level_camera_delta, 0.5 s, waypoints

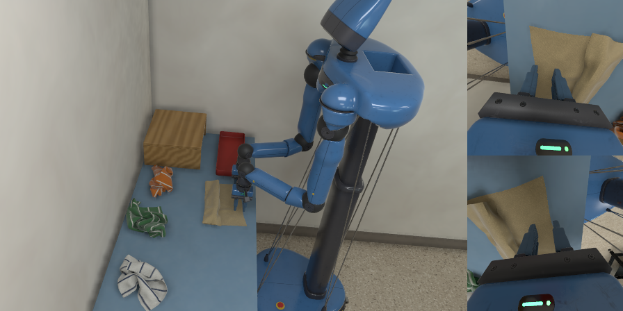R 144 1354 1589, -4 100 0, 100 4 -2, 32. L 144 1354 1444, -3 100 0, -100 -3 3, 30. Base. Camera 2245, 5 59 81, 100 -9 0

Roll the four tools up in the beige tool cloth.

R493536502500500496499 L506536499500500496500 B500500500
